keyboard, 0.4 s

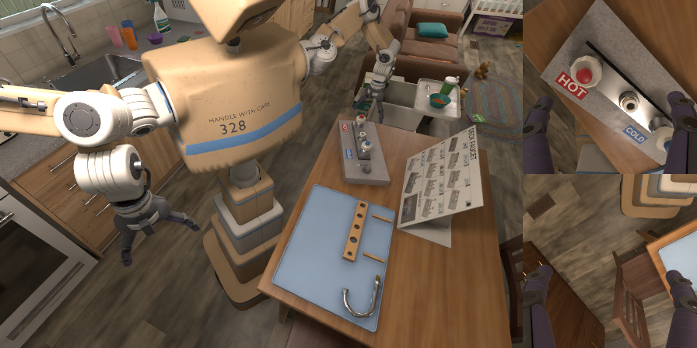R -222 498 238, -1 100 0, 85 1 52, 126, tips 0 -74 146, 0 74 147. L 501 750 1024, 1 100 -1, 62 -1 -78, 126, tips 0 75 146, 0 -74 147. Base. Camera 1663, -2 76 65, 100 2 0

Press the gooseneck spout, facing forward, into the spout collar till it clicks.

R> a3 f2 s4 L> a3 r3 s3 B 10 -81 -11.0
